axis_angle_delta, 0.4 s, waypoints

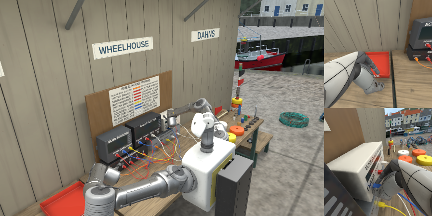R 787 -560 182, 67 -4 -74, -4 -100 1, 5, tips 16 35 134, 17 64 135, 7 49 67, -11 46 60. L 499 343 252, 17 -38 -91, -91 -41 0, 16, tips 15 -28 134, 16 -74 135, 7 -47 80, -11 -44 71. Base. Camera -441 903 1168, 61 -69 -38, -76 -65 -3

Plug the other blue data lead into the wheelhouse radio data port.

right position: -0.8 0.1 -0.1; rotation: 0.57 0.40 0.72 0.5; gripper: 1.1; thumb: 0.0 -0.4 0.0; index: 0.0 0.4 0.0; middle: 0.0 -0.1 -0.1; ring: 0.0 0.1 0.0
left position: -0.1 0.0 0.0; rotation: -0.12 -0.24 0.96 0.5; gripper: 1.6; thumb: 0.0 0.0 0.0; index: 0.0 0.0 0.0; middle: 0.0 0.0 0.0; ring: 0.0 0.0 -0.1
base: 0.0 0.0 0.0
